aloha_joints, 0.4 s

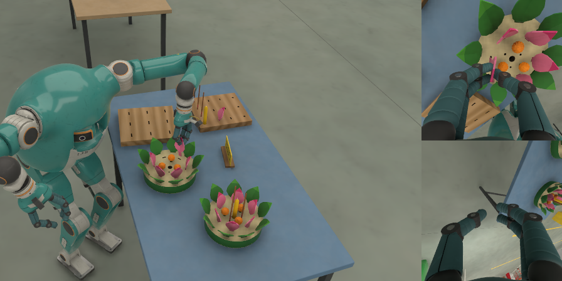R joints 35 97 27 101 111 -97 -46, 462 -402 1011, 27 30 -91, 22 90 37, 17, tips 0 -18 146, 12 16 146, -12 17 146. L joints 101 82 -54 123 -77 92 -22, 436 212 894, 2 -9 -100, 3 -100 9, 0, tips 0 8 145, 12 -5 146, -12 -6 146. Torso joints 351. Base. Camera 1225 -843 2024, -40 65 -65, 81 58 8
[1.757, 1.436, -0.934, 2.148, -1.349, 1.609, -0.379, 0.00, 0.000, 0.008, 0.145, 0.012, -0.005, 0.146, -0.012, -0.006, 0.146, 0.604, 1.689, 0.473, 1.761, 1.938, -1.694, -0.810, 0.14, 0.000, -0.018, 0.146, 0.012, 0.016, 0.146, -0.012, 0.017, 0.146, 0.351, 0.000, 0.000, 0.000]

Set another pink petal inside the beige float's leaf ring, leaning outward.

[1.728, 1.425, -0.947, 2.162, -1.383, 1.583, -0.369, 0.00, 0.000, -0.001, 0.140, 0.012, 0.003, 0.142, -0.012, 0.001, 0.143, 0.604, 1.689, 0.473, 1.761, 1.938, -1.694, -0.811, 0.14, 0.000, -0.017, 0.146, 0.012, 0.016, 0.146, -0.012, 0.017, 0.146, 0.351, 0.000, 0.000, 0.000]
